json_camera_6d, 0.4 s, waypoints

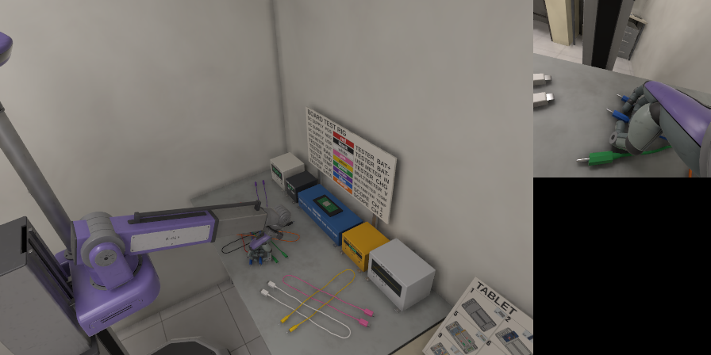R -26 359 1422, 13 95 30, -99 13 2, 6, tips 17 30 104, 18 66 105, 7 36 87, -9 32 78, -18 32 71. Base. Camera 1098, -12 -81 -57
{"arm": {"position": [-0.026, 0.359, 1.422], "rotation": [0.019, 0.301, -0.953, -0.992, 0.126, 0.020], "gripper": 0.006, "thumb": [0.017, 0.030, 0.104], "index": [0.018, 0.066, 0.105], "middle": [0.007, 0.036, 0.087], "ring": [-0.009, 0.032, 0.078], "little": [-0.018, 0.032, 0.071]}, "base": [0.000, 0.000, 0.000]}

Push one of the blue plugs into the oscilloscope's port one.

{"arm": {"position": [-0.026, 0.360, 1.421], "rotation": [0.019, 0.301, -0.953, -0.992, 0.126, 0.020], "gripper": 0.003, "thumb": [0.017, 0.033, 0.104], "index": [0.018, 0.063, 0.105], "middle": [0.007, 0.036, 0.087], "ring": [-0.009, 0.032, 0.078], "little": [-0.017, 0.032, 0.070]}, "base": [0.000, 0.000, 0.000]}
